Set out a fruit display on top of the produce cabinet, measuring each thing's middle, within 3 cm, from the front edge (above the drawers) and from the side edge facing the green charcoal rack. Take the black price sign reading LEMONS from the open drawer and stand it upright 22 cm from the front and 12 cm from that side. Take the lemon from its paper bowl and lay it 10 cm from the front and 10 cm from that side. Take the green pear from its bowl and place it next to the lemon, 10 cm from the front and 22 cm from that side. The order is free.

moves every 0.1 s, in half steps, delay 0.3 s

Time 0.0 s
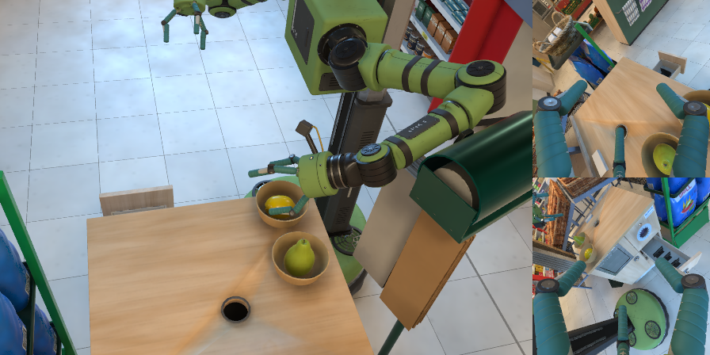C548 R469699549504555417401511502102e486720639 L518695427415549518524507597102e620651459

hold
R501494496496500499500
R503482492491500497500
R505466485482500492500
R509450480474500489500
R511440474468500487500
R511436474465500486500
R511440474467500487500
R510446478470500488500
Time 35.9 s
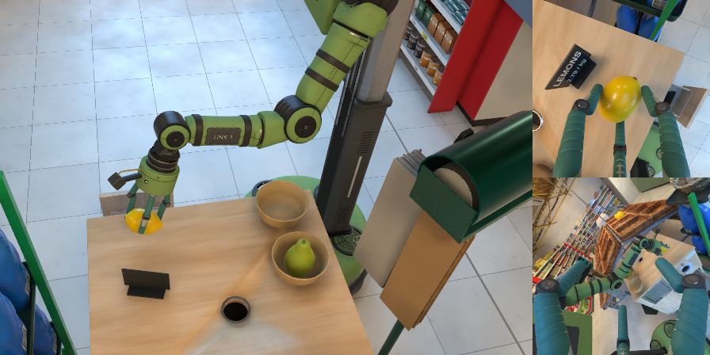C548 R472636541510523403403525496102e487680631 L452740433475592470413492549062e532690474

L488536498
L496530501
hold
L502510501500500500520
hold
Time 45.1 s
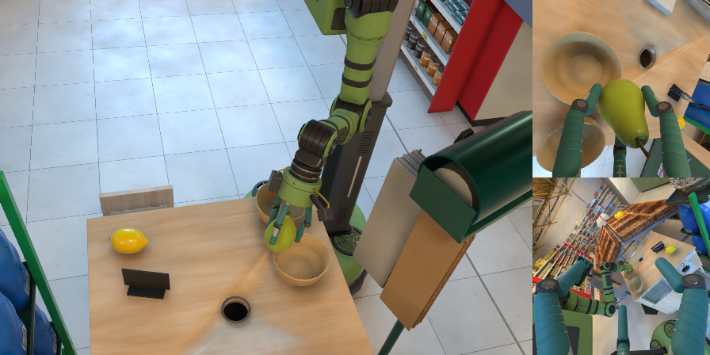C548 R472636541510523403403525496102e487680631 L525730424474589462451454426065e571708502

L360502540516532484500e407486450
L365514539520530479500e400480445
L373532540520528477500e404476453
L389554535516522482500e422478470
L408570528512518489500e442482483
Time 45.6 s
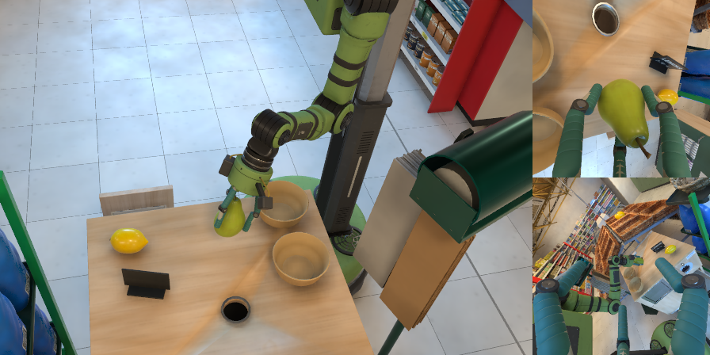C548 R472636541510523403403525496102e487680631 L497730432471591470434458437064e556706497

L432576521506512496500e466488495
R502500501 L451572515503508499500e480492502
L469560511e491496503
L480548508499504502500e494498504
L490538505
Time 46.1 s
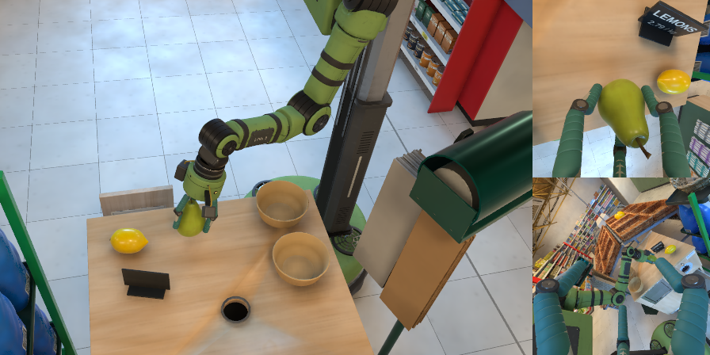C548 R472636541510523403403525496102e487680631 L479743437476595481424470443064e544703493

L495530503
L500520500500500500500
L502512501502500501520
hold
hold
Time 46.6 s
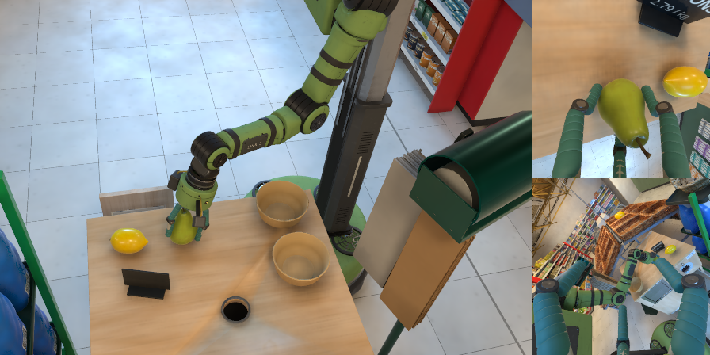C548 R472636541510523403403525496102e487680631 L476751438475595482423469444064e543702493

hold
L500500500
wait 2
L500484500
L502464501
L503436503
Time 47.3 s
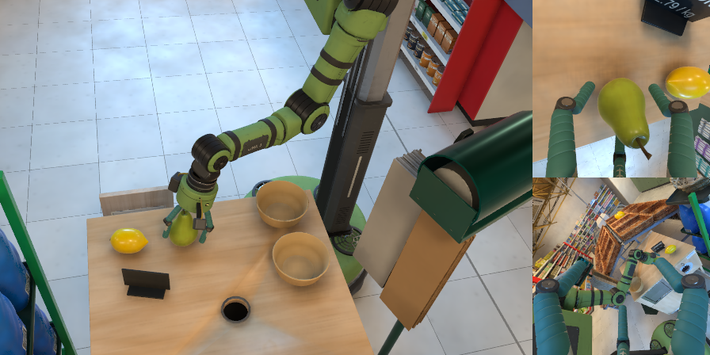C548 R472636541510523403403525496102e487680631 L476751438475595482423469444084e544702493

L507416504
L510398508496500505500
L514388509492500512500e504504512
L517394512487500519500
L517408512484500522500
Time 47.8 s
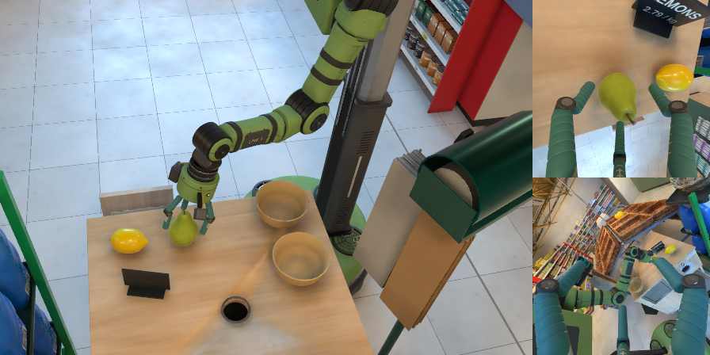C548 R472636541510523403403525496102e487680631 L477739438474595482423468444085e543702493

L517426512484500522500
L515442511485500518500
L510456508489500515500
L507468504492500512500
hold
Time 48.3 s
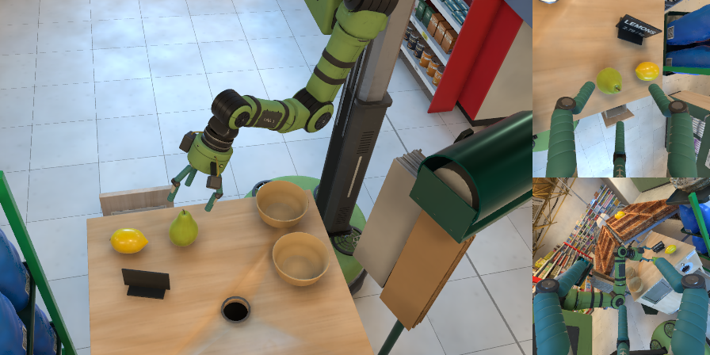C548 R472636541510523403403525496102e487680631 L480721441462588472429453448084e548704497

L502492501
hold
hold
hold
hold
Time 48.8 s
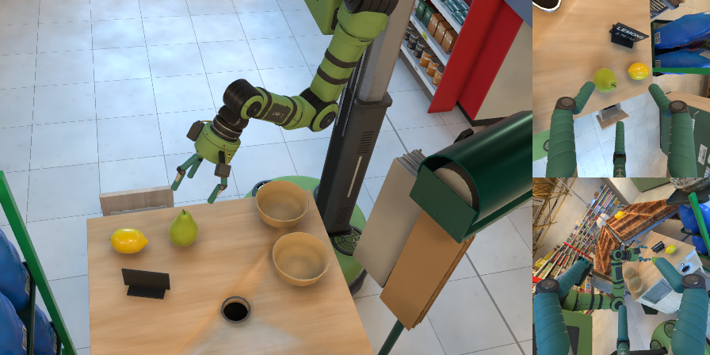C548 R472636541510523403403525496102e487680631 L481717441457585469431447450084e550705499

hold
hold
hold
hold
hold
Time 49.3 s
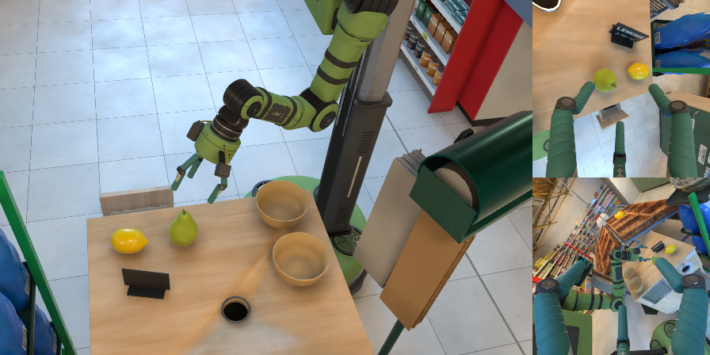C548 R472636541510523403403525496102e487680631 L481717441457585469431447450084e550705499

hold
hold
hold
hold
hold
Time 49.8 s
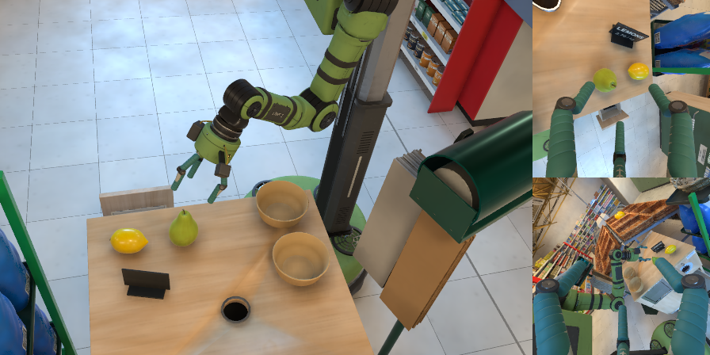C548 R472636541510523403403525496102e487680631 L481717441457585469431447450084e550705499

done
